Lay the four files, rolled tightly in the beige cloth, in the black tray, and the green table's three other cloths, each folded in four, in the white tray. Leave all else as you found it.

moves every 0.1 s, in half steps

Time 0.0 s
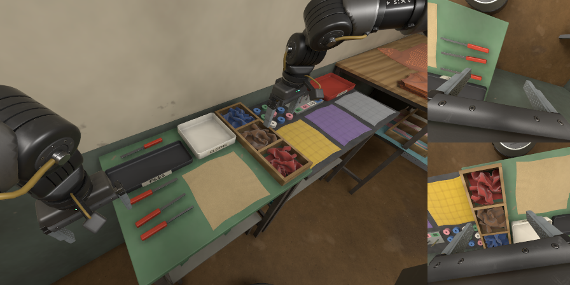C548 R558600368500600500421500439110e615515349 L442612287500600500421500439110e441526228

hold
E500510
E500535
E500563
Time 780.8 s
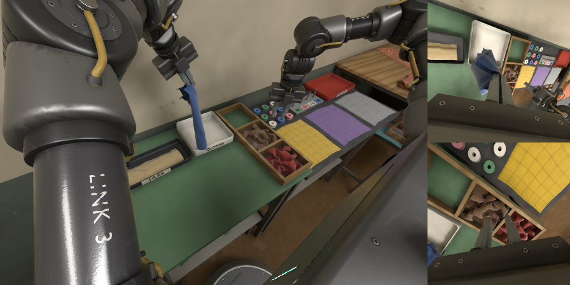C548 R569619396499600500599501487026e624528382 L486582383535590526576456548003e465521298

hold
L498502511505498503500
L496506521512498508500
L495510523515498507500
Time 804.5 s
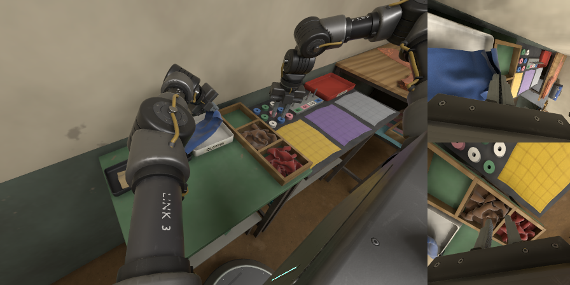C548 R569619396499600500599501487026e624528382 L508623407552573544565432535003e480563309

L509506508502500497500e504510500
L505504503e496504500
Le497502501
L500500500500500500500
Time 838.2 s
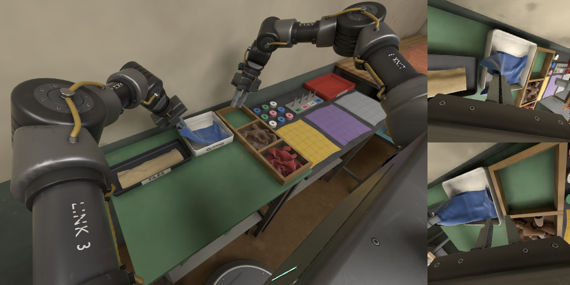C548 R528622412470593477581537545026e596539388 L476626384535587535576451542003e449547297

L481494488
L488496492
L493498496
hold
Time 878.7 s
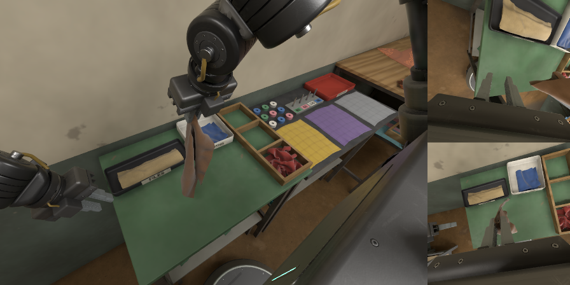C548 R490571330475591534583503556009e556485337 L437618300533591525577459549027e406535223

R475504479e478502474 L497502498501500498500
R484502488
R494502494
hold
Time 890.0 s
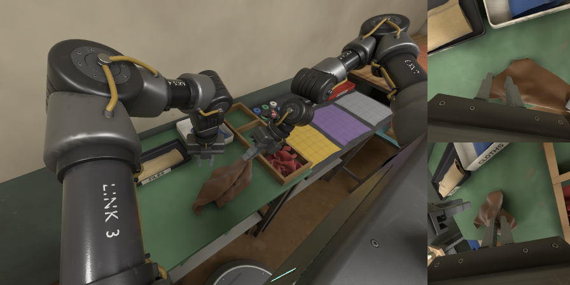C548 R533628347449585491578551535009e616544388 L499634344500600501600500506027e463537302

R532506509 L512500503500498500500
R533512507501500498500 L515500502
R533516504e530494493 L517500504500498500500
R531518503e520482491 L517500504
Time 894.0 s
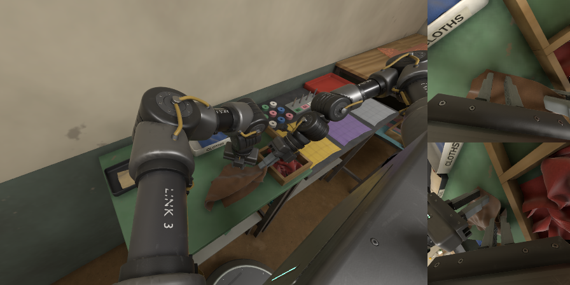C548 R550642350442580484576560525009e644562380 L530652356505598520597500474024e482557310

L500504500500500500503
L500504500
L500504500
L500506500500500500497
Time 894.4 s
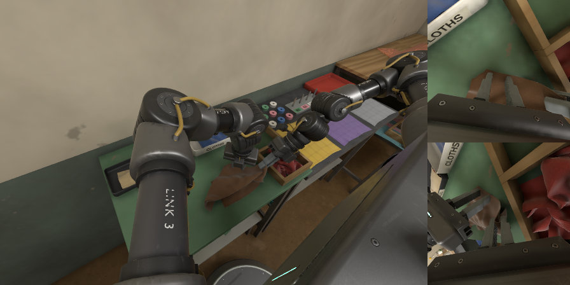C548 R550642349442580484576560525009e644562380 L530652356505598520597500474027e482558310

hold
L500504500500500500493
hold
hold
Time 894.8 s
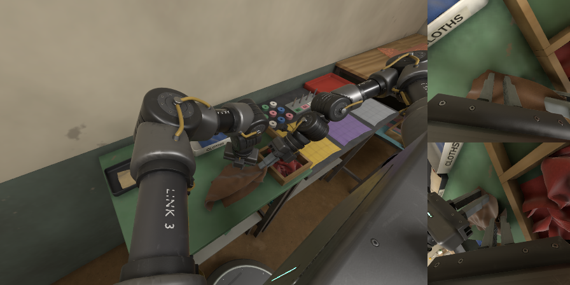C548 R550642349442580484576560525009e644562380 L530652356505598520597501474019e482557310

hold
L500506500501500498497
hold
hold
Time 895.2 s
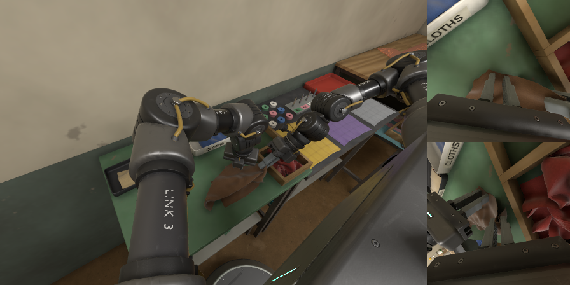C548 R550642349442580485576560525009e644562380 L530652356505598521597500474017e482558310

L500504500
L500504500498500499495
L500506500
hold
L500504500500500500500
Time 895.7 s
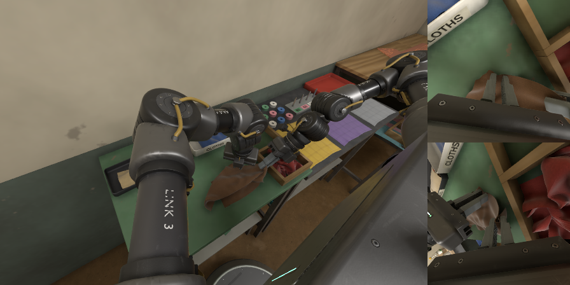C548 R550642349442580484576560525009e644562380 L530652356506598520597500474012e482558310

L500504500500500500497
L500506500
hold
hold
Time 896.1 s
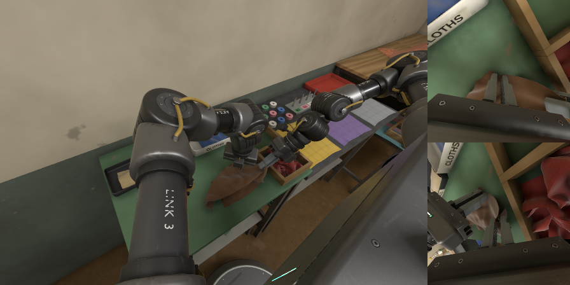C548 R550642349442580484576560525009e644562380 L530652357505598520597500474009e482558310

L501504498500500500495
hold
L500506500
hold
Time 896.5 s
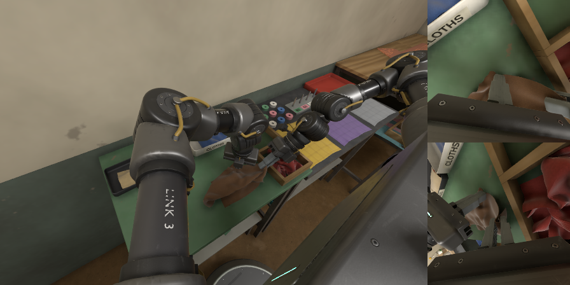C548 R550642349442580484576560525009e644562380 L530652357505598521597500474000e482558310

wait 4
L501504498
hold
L500506500
hold
hold
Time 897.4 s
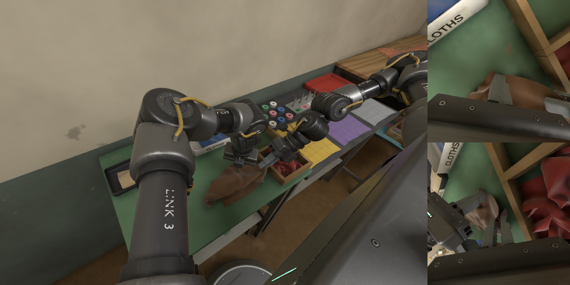C548 R550642349442580485576560525009e644562380 L530652356505598521597500474000e482558310

hold
hold
hold
L500504500
hold
L500506500
hold
hold
hold
hold
hold
L500504500
hold
L500506500
hold
hold
hold
hold
hold
hold
L500504500
hold
L500506500
hold
hold
hold
hold
hold
hold
L500504500
hold
L500506500
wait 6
L500504500
hold
L500506500
hold
hold
hold
hold
L497504501e494514498
L492506502e486520496
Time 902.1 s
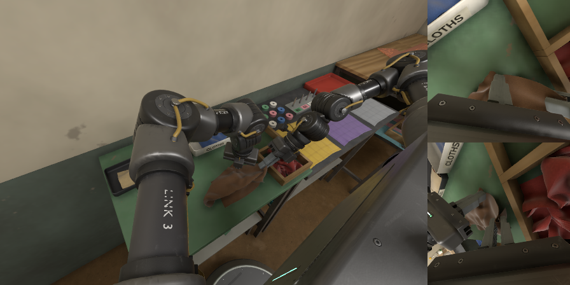C548 R550642349442580484576560525009e644561380 L530652357505598520597500474000e482558310

L489506502e486516496
L487504501e489512498
L487506501e491514499
L488506504e494506498
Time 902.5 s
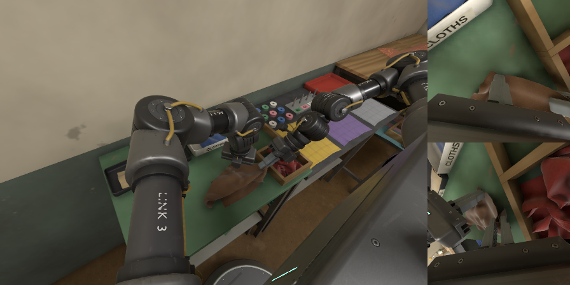C548 R550642349442580485576560525009e644562380 L528652357506598520596500474000e479561309

L486506503e494502498
L486506503e494500498
Le497504501
hold
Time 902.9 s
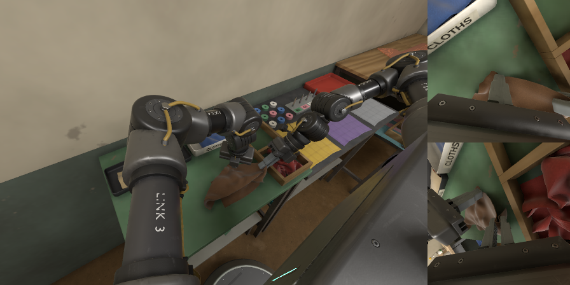C548 R550642349442580485576560525009e644562380 L527652357506598520596500474000e478561309

hold
hold
L496494500497500501500
L496486500496498502509
L500486500497498501500
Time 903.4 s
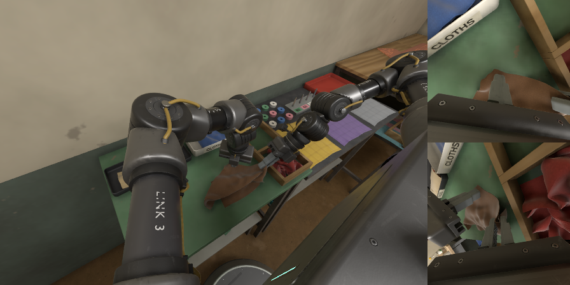C548 R550642350442580484576560525009e644562380 L526651357505598519597500475000e479560309

L506492499497500501517
L509498496
L513500494500500500511
L513500494
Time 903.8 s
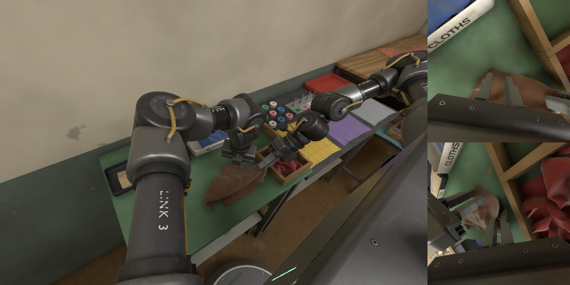C548 R550642350442580484576560525009e644562380 L528650357505598518597500475026e480559310

L512500496500500500507
L509500496
L507502497
L504508498
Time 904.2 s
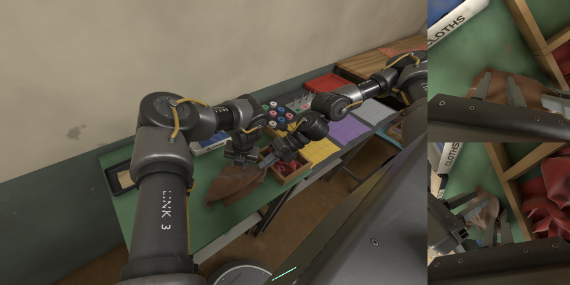C548 R550642349442580484576560525009e644562380 L530650356505598518597500474033e482559310

L501514498
hold
L498504499
hold
hold
L500500500
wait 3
L500502500
L500504500
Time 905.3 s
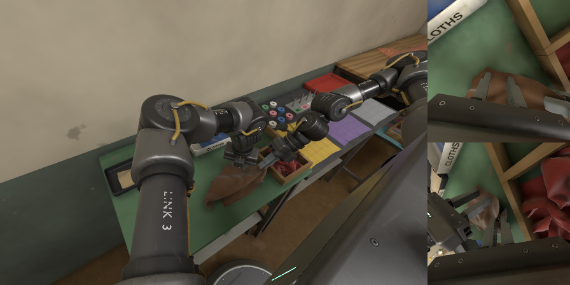C548 R550642349442580484576560525009e644562380 L530652356505598518597500474033e482561310

L500504500
L500506500
hold
hold
hold
L500504500
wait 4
L500506500
L499506502500500500496
hold
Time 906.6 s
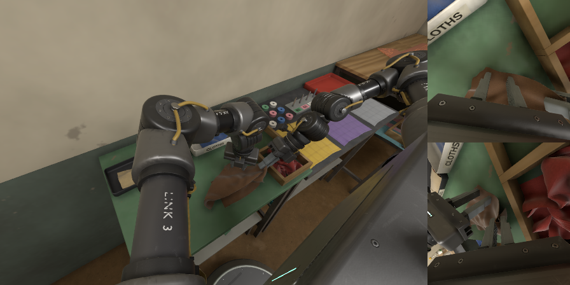C548 R550642349442580485576560525009e644562380 L530652356504598518597500474033e482561310

hold
hold
L497506501501500498496
hold
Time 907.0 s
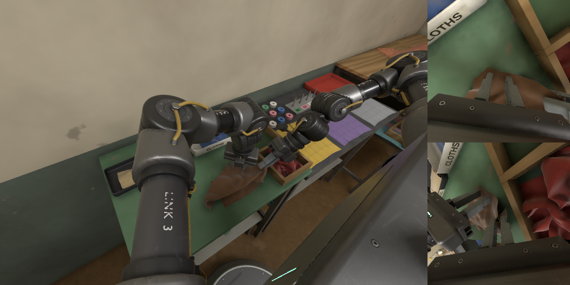C548 R550642349442580485576560525009e644562380 L530652356505598518597500474026e482561310

L497506501500500500500
hold
L497506501500500500496
hold
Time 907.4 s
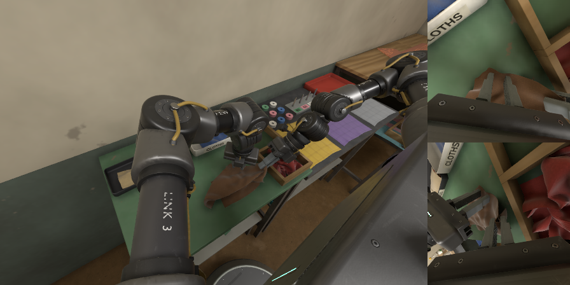C548 R550642349442580485576560525009e644562380 L530652356505598518597500474022e482561310

hold
hold
L498506499500500500497
L497506501
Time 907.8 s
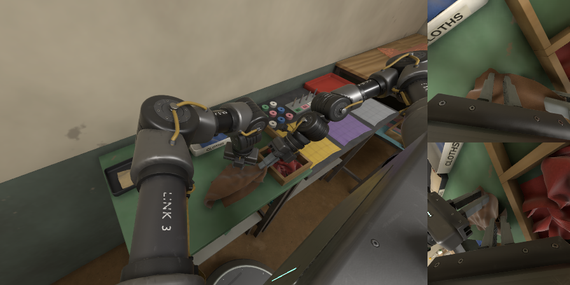C548 R550642349442580485576560525009e644562380 L530652356505598519597500474019e482561310

hold
hold
L498506499500500500496
hold
hold
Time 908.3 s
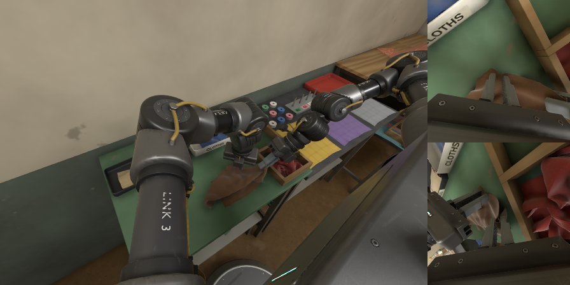C548 R550642349442580484576560525009e644562380 L530652356505598519597500474015e481561310

hold
L500506500498500499497
hold
L500506500
L500506500500500500500
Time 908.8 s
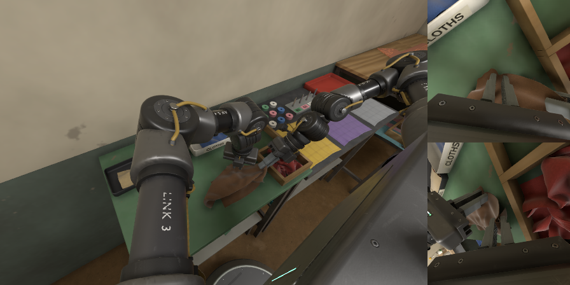C548 R550642349442580485576560525009e644562380 L530652356505598518597500475013e482561310

L500506500500500500497
L498506499500500500497
L498506499500500500497
hold
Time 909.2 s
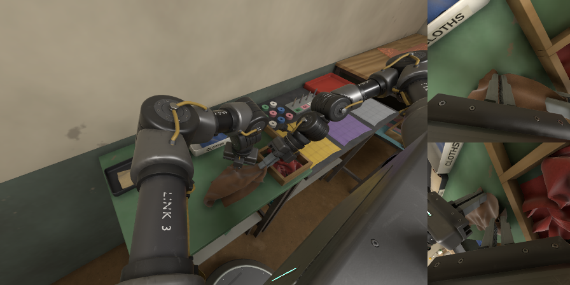C548 R550642349442580485576560525009e644562380 L530652356504598519597501475005e482561310

L500506500498500499495
hold
hold
hold
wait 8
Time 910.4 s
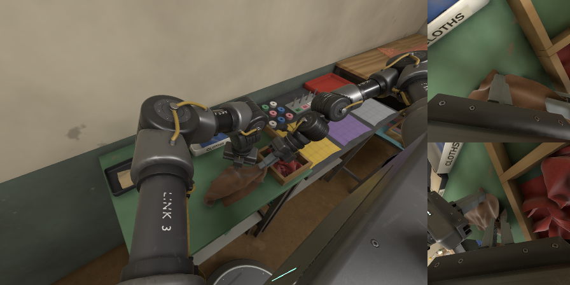C548 R550642349442580485576560525009e644562380 L530652356505598518597500475000e482561310

L497492501501506498510
L494482498500512496500
L491480499500516496500
L491480499500520496514
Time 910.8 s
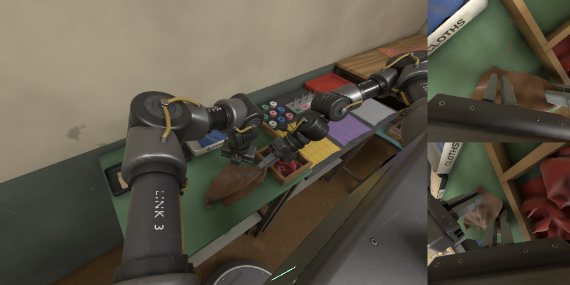C548 R550642350442580484576560525009e644562380 L528649356508598518594498466014e478559309

L494484498500524496500
L491488499500528496504
L491492499500534496500
L490492501502536497504
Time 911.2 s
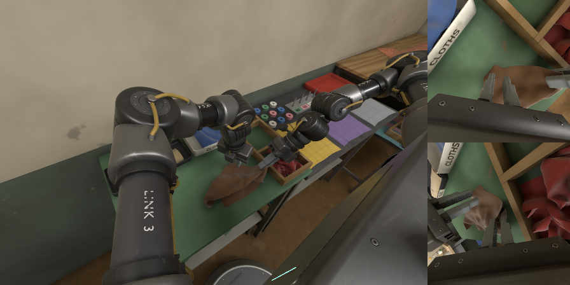C548 R550642350442580484576560525009e644562380 L527647356515598515584496446022e474556308

L490492501502534497500
L491494499502534497504
L493496500504532498500
L493496500503526499504
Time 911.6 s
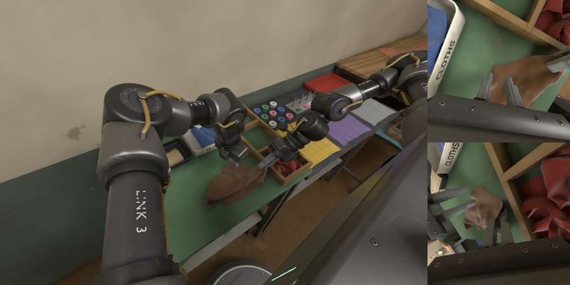C548 R550642349442580484576560525009e644562380 L525646356520597513569496427030e471554307

L496496500501520498500
L497498501501512498500
hold
L500500500500502500500
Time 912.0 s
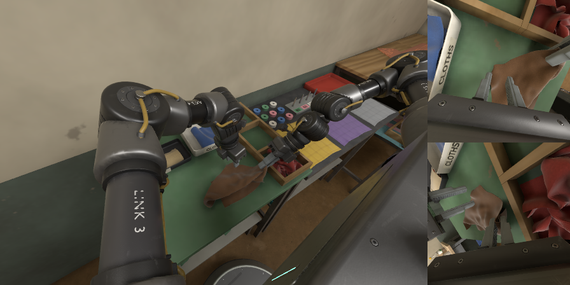C548 R550642349442580484576560525009e644562380 L525645356522597512563495422030e470553307

hold
hold
hold
L502506504495502508500
L506510513492504516500
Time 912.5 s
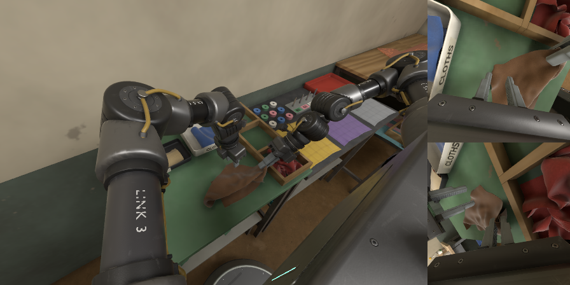C548 R550642349442580484576560525009e644562380 L524646357520597510562496422030e472553308

L510512521494504517500e563538517
L509516513492502512500e543582511
L501522498491502506500e527582503
L494522494e513558499
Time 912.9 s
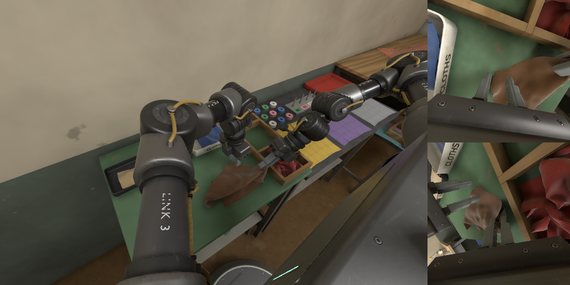C548 R550642350442580484576560525009e644562380 L526649359511599504561497421030e482565310

L498516496e503542495
L499510497e500534496
L501506498
hold
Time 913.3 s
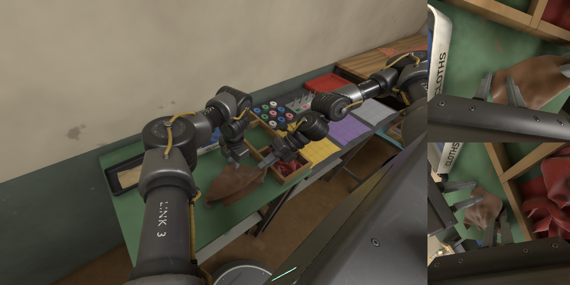C548 R550642349442580484576560525009e644562380 L526652359511599504560497420030e483572309

hold
hold
hold
hold
hold
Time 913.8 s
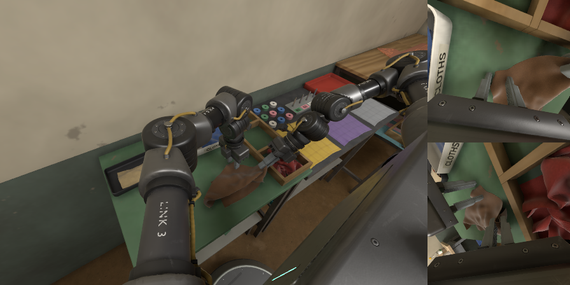C548 R550642349442580484576560525009e644562380 L526652359511599504560497420030e483572309

L500502500
L500504500
L500504500
L500504500
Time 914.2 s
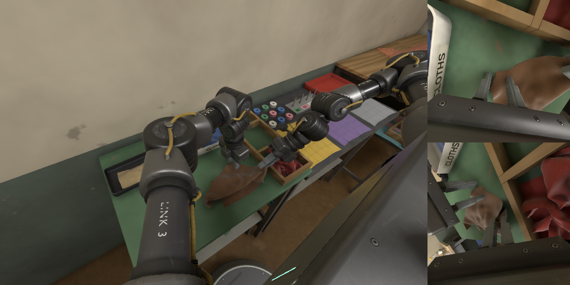C548 R550642349442580484576560525009e644562380 L526652359511599504560497420030e483572309

L501506498
L499506497
L499506497
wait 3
L499506497500500500497
